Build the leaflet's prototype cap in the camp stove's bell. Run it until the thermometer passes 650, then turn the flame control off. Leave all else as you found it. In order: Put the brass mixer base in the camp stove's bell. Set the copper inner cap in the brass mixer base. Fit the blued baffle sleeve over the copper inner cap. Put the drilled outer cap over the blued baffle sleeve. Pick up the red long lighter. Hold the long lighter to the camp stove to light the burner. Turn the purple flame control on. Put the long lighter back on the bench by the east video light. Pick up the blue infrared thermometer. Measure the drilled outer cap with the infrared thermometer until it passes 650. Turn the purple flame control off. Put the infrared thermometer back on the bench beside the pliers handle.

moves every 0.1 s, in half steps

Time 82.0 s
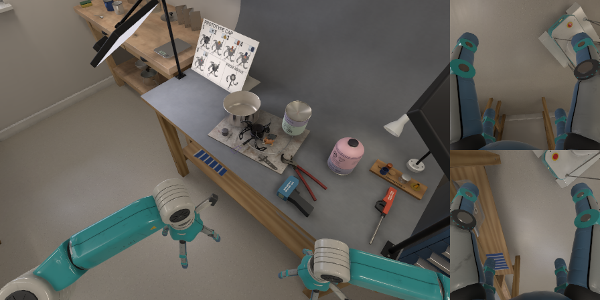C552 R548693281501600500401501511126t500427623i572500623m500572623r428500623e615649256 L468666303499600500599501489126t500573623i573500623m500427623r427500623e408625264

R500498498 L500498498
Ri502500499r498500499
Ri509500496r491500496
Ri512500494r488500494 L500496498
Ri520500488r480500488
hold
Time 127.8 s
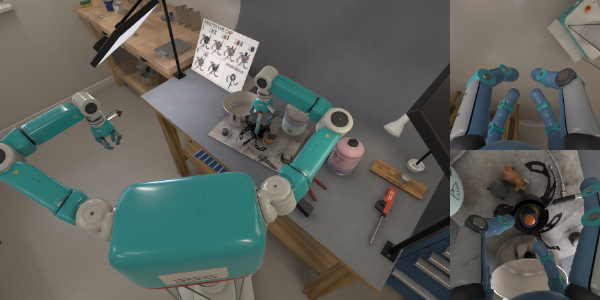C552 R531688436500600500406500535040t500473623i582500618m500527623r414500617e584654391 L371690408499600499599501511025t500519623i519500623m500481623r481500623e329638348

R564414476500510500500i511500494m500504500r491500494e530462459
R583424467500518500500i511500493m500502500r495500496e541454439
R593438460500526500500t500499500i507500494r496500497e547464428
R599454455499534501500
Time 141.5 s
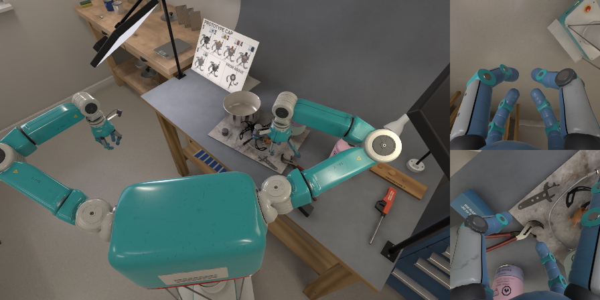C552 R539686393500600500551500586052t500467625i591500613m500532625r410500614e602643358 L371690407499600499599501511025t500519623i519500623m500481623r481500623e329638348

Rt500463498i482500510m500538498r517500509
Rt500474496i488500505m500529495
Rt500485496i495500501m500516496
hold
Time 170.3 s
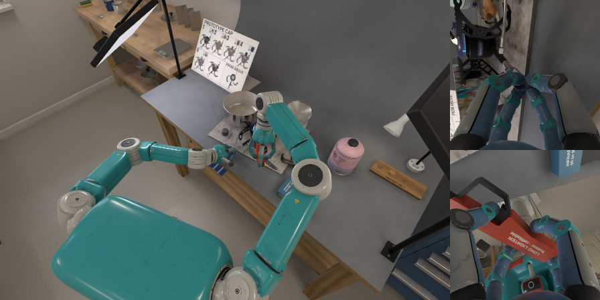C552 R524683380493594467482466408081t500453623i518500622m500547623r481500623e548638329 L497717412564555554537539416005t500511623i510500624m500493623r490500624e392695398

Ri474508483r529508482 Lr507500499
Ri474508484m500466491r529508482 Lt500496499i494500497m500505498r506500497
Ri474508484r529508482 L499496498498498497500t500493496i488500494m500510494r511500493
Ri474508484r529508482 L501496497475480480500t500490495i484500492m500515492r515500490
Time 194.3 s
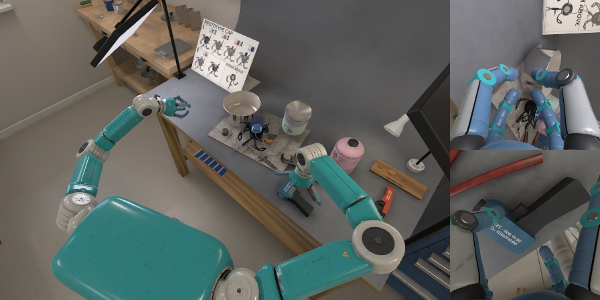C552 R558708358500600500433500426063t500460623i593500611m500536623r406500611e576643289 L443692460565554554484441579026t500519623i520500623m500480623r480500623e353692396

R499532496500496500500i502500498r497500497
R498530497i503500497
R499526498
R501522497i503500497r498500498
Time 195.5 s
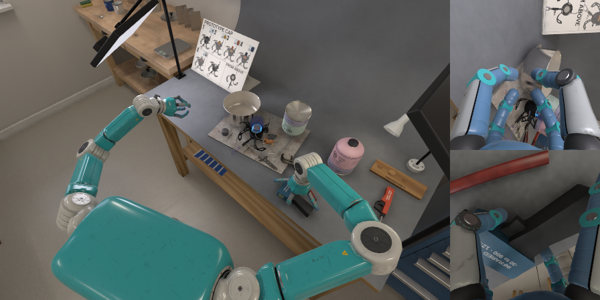C552 R558718358500600500434500425058t500464623i593500612m500535624r406500610e577647290 L443692460564555554484441579026t500519623i520500623m500480623r480500623e353692396

Rt500505500m500494500
Rt500505500m500494500
Rt500505500m500499499
Rt500501500m500497499
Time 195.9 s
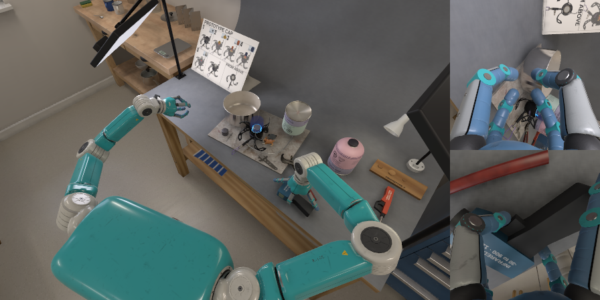C552 R557718358500600500434500425049t500469624i593500612m500532624r406500611e577647290 L443692460564554554484441579026t500519623i520500623m500480623r480500623e353692396

Rt500507498i502500498m500487496r499500499
Rt500513495i499500500m500477492r502500501
Rt500518493i497500502m500473488r504500504
Ri496500503m500477490r505500504
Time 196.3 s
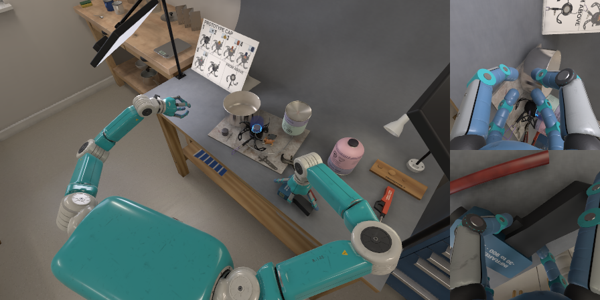C552 R558718358500600500434500425042t500472623i591500613m500527623r409500613e577647290 L443692460564555554484441579026t500519623i520500623m500480623r480500623e353692396

Rt500517493i495500503m500476490r504500503
R499496498t500517493i495500504r504500503
hold
Ri495500504m500476489
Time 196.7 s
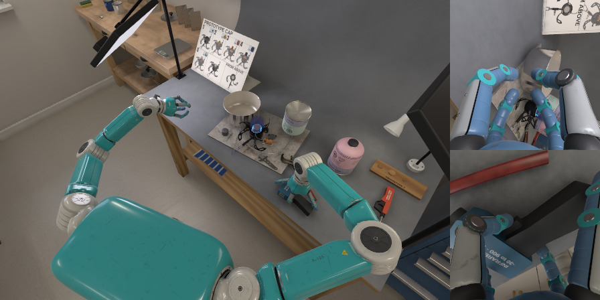C552 R557718358500600500434500425041t500472623i590500614m500527623r413500617e577647290 L443692460564554554484441579026t500519623i520500623m500480623r480500623e353692396

hold
hold
hold
hold
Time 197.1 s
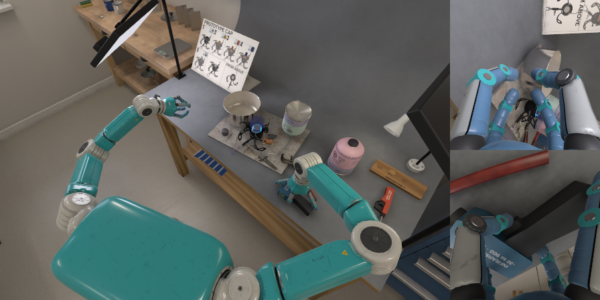C552 R557718358500600500434500425041t500472623i590500614m500527623r414500617e577647290 L443692460564554554484441579026t500519623i520500623m500480623r480500623e353692396

R500496500
hold
hold
hold
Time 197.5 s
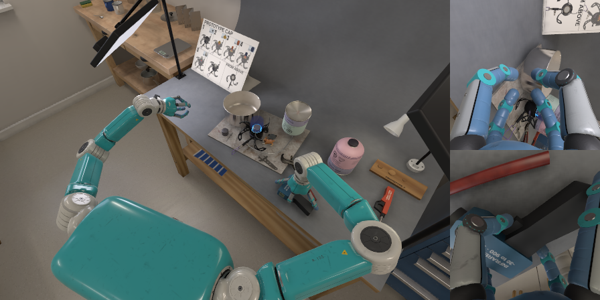C552 R558718358500600500434500425041t500472623i590500614m500527623r414500617e577647290 L443692460564555554484441579026t500519623i520500623m500480623r480500623e353692396

R499470498
R493444500
R474428512499498503500e486468512
R453428527494498506500e478470539
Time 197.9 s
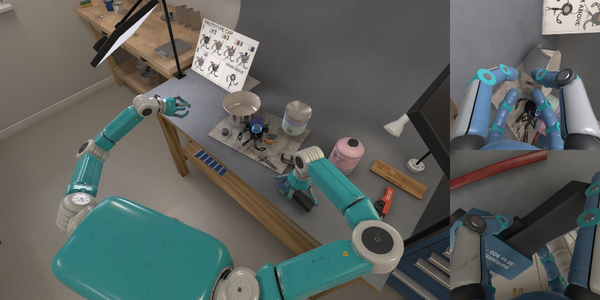C552 R555708359499600500435499424041t500472623i589500615m500527623r414500617e576643290 L443692460564554554484441579026t500519623i520500623m500480623r480500623e353692396

R429440545490498507500e470480566 L497498499
R411456554487496509500e460490587
R406464558486496512500e450490591
R406464558488496511500e443494588
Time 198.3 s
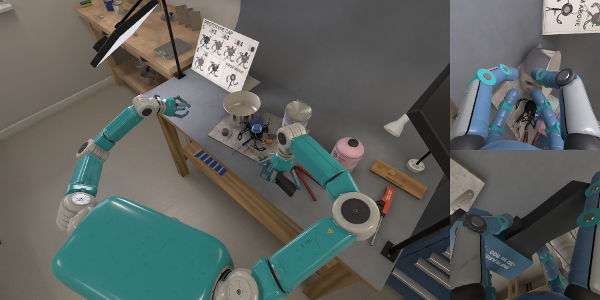C552 R538698370493599490437488424041t500472623i589500615m500527623r414500617e567640308 L443692460564555554484441579026t500519623i520500623m500480623r480500623e353692396

R405464556488496511500e435496587
R403464557488496511500e427498582
R405464559488496511500e417502582
R408466557489496512500e413508575
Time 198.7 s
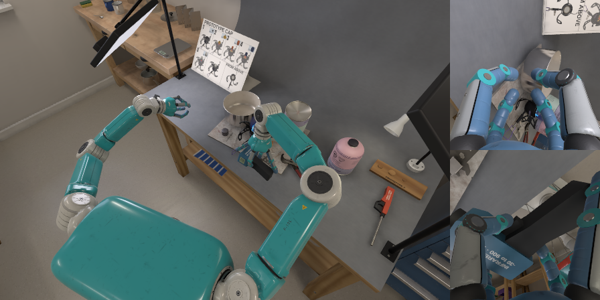C552 R517691383485597480440475424041t500472623i589500615m500527623r414500617e551640326 L443692460564554554484441579026t500519623i520500623m500480623r480500623e353692396

R420470546491496511500e420510560
R440476536493498507500e431508544
R469486518
R491494504
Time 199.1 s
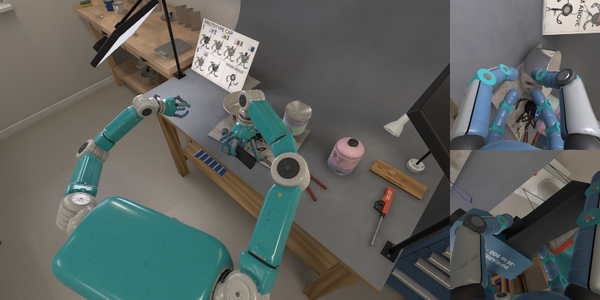C552 R503687391480595474443467424041t500472623i589500615m500527623r414500617e536641336 L442692460564555554484441579026t500519623i520500623m500480623r480500623e353692396

hold
hold
R499496498
hold
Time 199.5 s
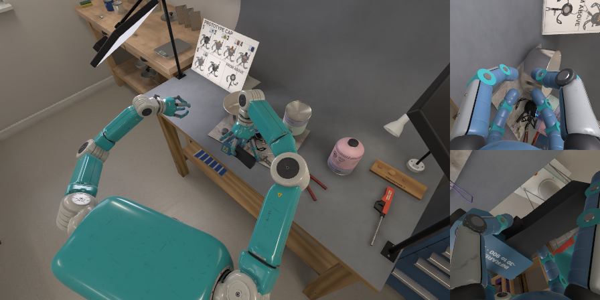C552 R503686391480595474443468424041t500472623i589500615m500527623r414500617e536641336 L442692460564554554484441579026t500519623i520500623m500480623r480500623e353692396

hold
hold
hold
hold
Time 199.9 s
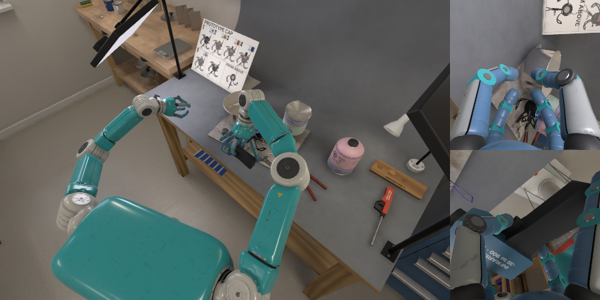C552 R503686391480595474443468424041t500472623i589500615m500527623r414500617e536641336 L443692460564554554484441579026t500519623i520500623m500480623r480500623e353692396

hold
hold
hold
hold
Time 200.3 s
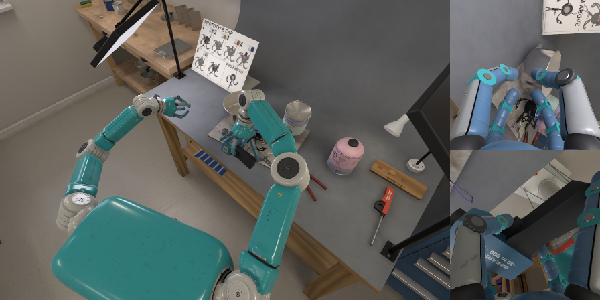C552 R503687391480595474443468424041t500472623i589500615m500527623r414500617e536641336 L443692460564555554484441579026t500519623i520500623m500480623r480500623e353692396

hold
hold
hold
hold
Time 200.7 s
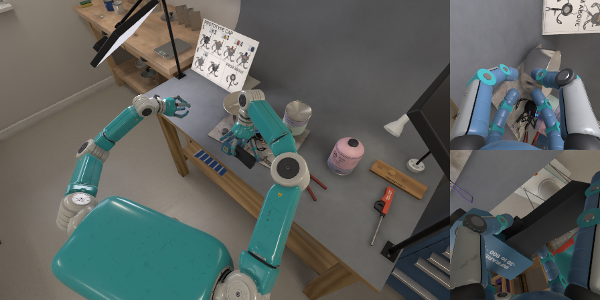C552 R503687391480595474443468424041t500472623i589500615m500527623r414500617e536641336 L443692460564555554484441579026t500519623i520500623m500480623r480500623e353692396

hold
hold
hold
hold
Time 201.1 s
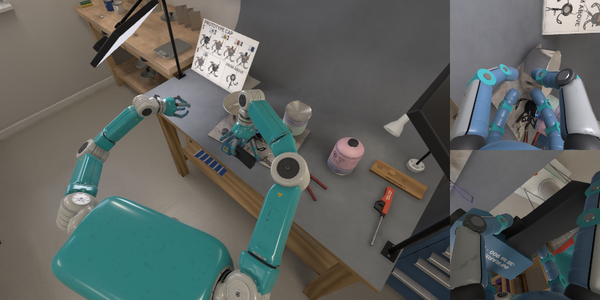C552 R503687391480595474443468424041t500472623i589500615m500527623r414500617e536641336 L443692460564555554484441579026t500519623i520500623m500480623r480500623e353692396

hold
hold
hold
hold
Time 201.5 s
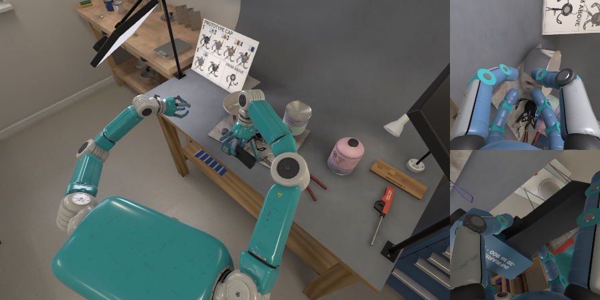C552 R503687391480595474443468424041t500472623i589500615m500527623r414500617e536641336 L443692460564555554484441579026t500519623i520500623m500480623r480500623e353692396

hold
hold
hold
hold
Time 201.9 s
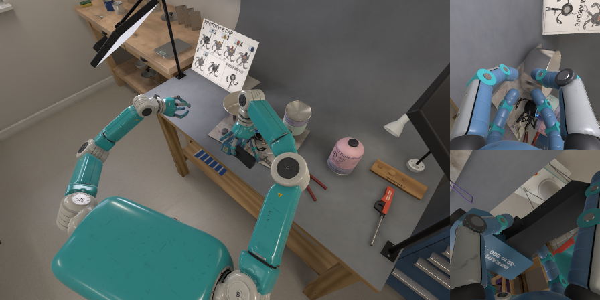C552 R503687391480595474443468424041t500472623i589500615m500527623r414500617e536641336 L443692460564555554484441579026t500519623i520500623m500480623r480500623e353692396

hold
hold
hold
hold
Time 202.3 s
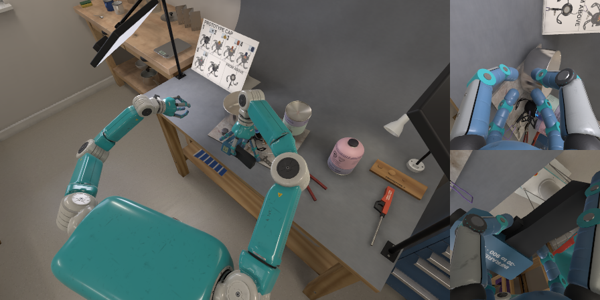C552 R503687391480595474443468424041t500472623i589500615m500527623r414500617e536641336 L443692460564555554484441579026t500519623i520500623m500480623r480500623e353692396

hold
hold
hold
hold
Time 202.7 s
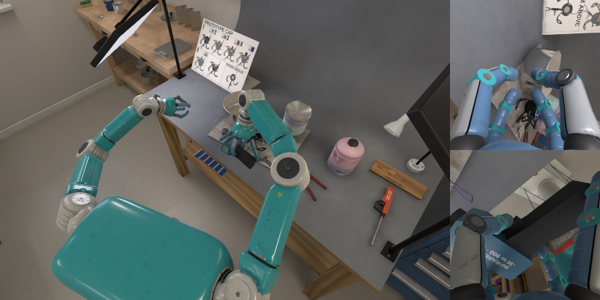C552 R503687391480595474443468424041t500472623i589500615m500527623r414500617e536641336 L443692460564555554484441579026t500519623i520500623m500480623r480500623e353692396

hold
hold
hold
hold
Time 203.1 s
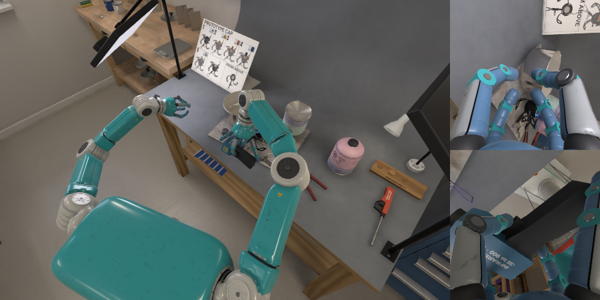C552 R503687391480595474443468424041t500472623i589500615m500527623r414500617e536641336 L443692460564555554484441579026t500519623i520500623m500480623r480500623e353692396

hold
hold
hold
hold
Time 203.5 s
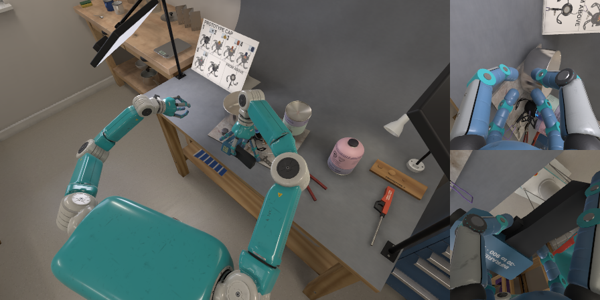C552 R503687391480595474443468424041t500472623i589500615m500527623r414500617e536641336 L443692460564555554484441579026t500519623i520500623m500480623r480500623e353692396

hold
hold
hold
hold
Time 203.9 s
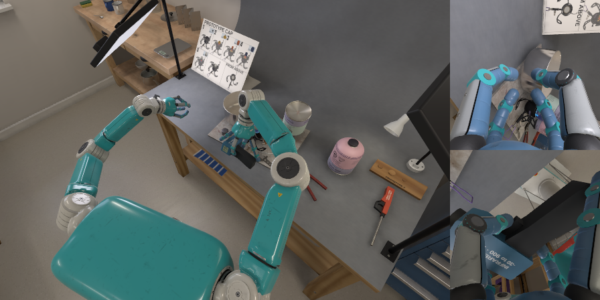C552 R503687391480595474443468424041t500472623i589500615m500527623r414500617e536641336 L443692460564555554484441579026t500519623i520500623m500480623r480500623e353692396

hold
hold
hold
hold
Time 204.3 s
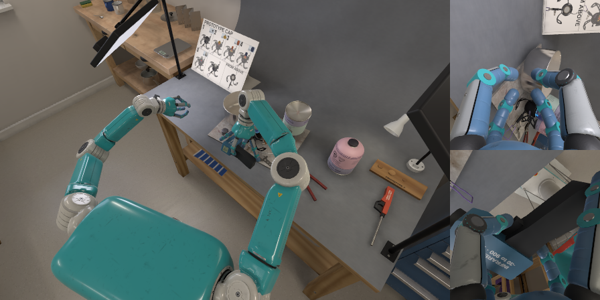C552 R503687391480595474443468424041t500472623i589500615m500527623r414500617e536641336 L443692460564555554484441579026t500519623i520500623m500480623r480500623e353692396

hold
hold
hold
hold
